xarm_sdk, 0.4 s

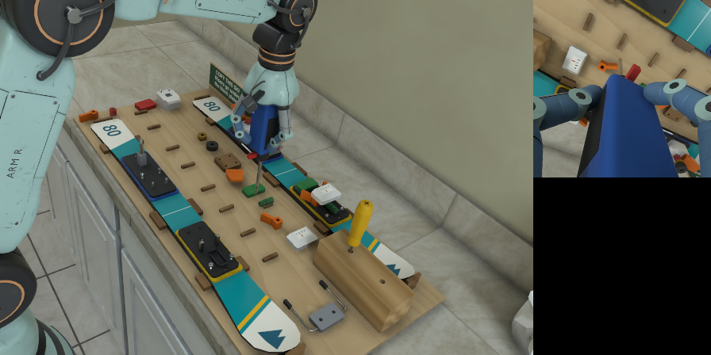R 466 38 258, 1 1 -100, 1 100 1, 40, tips 0 -25 144, 25 15 146, -26 15 145. Base. Camera -21 -519 750, 53 58 -62, 80 -59 13
arm.set_servo_cartesian([465.6, 37.6, 258.4, 179.5, 0.5, 179.2])
arm.set_gripper_position(239)
arm.move_thumb(0.0, -25.3, 144.4)
arm.move_index(24.8, 14.6, 145.7)
arm.move_middle(-25.7, 15.3, 145.4)
base.move(0.0, 0.0, 0.0)

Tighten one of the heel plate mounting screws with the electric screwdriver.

arm.set_servo_cartesian([427.0, 144.8, 259.1, 178.5, 0.3, 179.2])
arm.set_gripper_position(149)
arm.move_thumb(0.0, 11.7, 120.2)
arm.move_index(-24.0, -10.9, 100.7)
arm.move_middle(22.5, -10.8, 102.4)
base.move(0.0, 0.2, 0.0)
